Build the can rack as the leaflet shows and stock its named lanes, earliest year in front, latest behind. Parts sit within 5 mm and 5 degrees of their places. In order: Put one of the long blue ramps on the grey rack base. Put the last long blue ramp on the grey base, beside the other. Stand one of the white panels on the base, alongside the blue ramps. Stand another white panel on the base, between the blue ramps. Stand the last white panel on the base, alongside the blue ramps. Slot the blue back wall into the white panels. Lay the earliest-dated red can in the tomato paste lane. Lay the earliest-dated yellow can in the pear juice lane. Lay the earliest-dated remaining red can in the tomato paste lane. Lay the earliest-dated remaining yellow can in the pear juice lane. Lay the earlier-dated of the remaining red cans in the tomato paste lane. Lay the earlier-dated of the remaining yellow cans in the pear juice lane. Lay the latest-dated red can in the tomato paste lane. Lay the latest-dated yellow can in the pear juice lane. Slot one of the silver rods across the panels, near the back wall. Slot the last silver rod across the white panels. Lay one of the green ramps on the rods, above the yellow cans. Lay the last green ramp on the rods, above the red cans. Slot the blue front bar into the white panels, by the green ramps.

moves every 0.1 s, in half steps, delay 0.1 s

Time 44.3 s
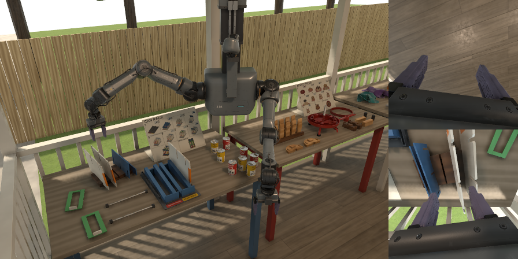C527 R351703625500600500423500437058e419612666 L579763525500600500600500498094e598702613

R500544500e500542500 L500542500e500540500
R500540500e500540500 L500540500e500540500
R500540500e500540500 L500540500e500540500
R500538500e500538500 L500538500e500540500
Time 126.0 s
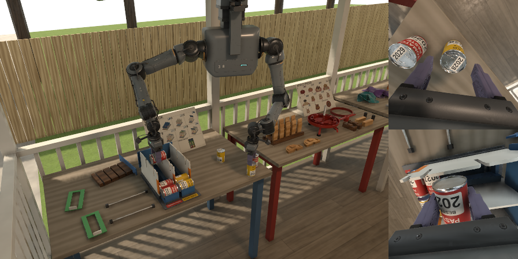C527 R438723594500600500450500587053e413612649 L578748623500600501459500409075e631672680

R500584498 L500528500
R500588500 L500528500498500502500
R500586500 L500524500
R500576500 L502520498
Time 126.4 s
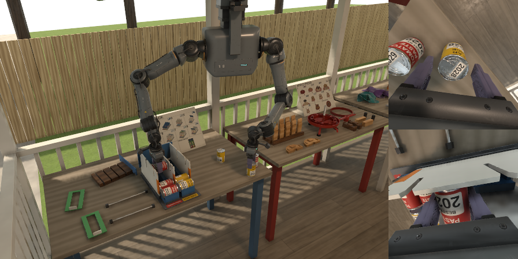C527 R438742594500600500450500587053e419622645 L578755623499600500459500409075e635670678

R500554500498500502500 L498512500
R500534500 L498504500
R500522500
R500514498500500500510 L500498500500500500468
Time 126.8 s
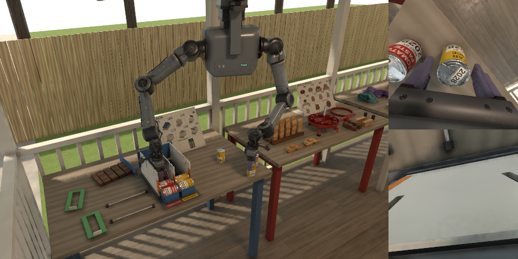C527 R439755594499600500450500586053e424630643 L578758623499600500459499409075e636670677

R500506500500500500509
hold
hold
hold
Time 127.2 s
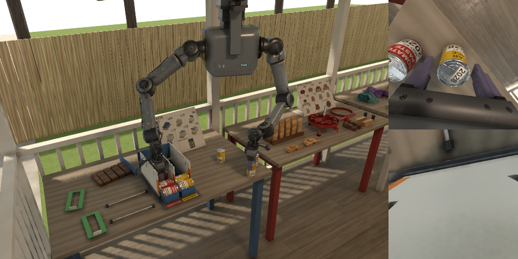C527 R439757594499600500450500587063e426632642 L578757623499600500459499409075e636670677

hold
hold
hold
R500498500 L498498500
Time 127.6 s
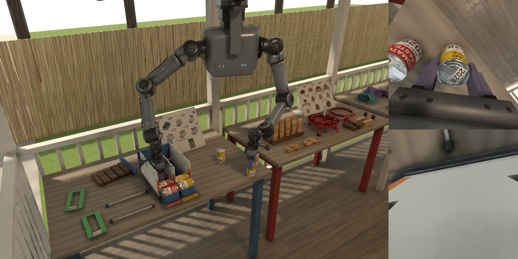C527 R439757594499600500450500587062e425632642 L578757623499600500459499409054e636670677

R500484500 L496486498
R500464500 L488470497498500504500
R498434498 L466460494495500510500
R498410500 L443452492491500515500
